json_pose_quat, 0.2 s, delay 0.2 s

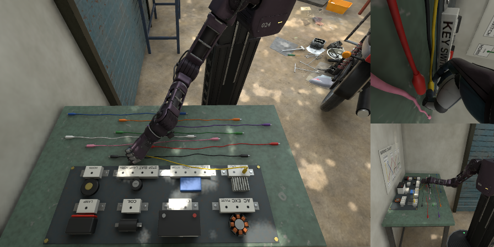R 351 -654 4, -36 -70 -61, 89 -46 1, 9, tips 14 24 90, 14 55 91, 6 37 62, -9 34 55, -18 33 50. Base. Camera 693 -541 636, -54 17 -83, 31 95 0
{"arm": {"position": [0.351, -0.654, 0.004], "rotation": [0.232, 0.767, 0.468, -0.374], "gripper": 0.009, "thumb": [0.014, 0.024, 0.090], "index": [0.014, 0.055, 0.091], "middle": [0.006, 0.037, 0.062], "ring": [-0.009, 0.034, 0.055], "little": [-0.018, 0.033, 0.050]}, "base": [0.000, 0.000, 0.000]}

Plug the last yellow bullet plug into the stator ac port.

{"arm": {"position": [0.351, -0.654, 0.001], "rotation": [0.229, 0.766, 0.469, -0.375], "gripper": 0.002, "thumb": [0.014, 0.028, 0.090], "index": [0.016, 0.049, 0.092]}}
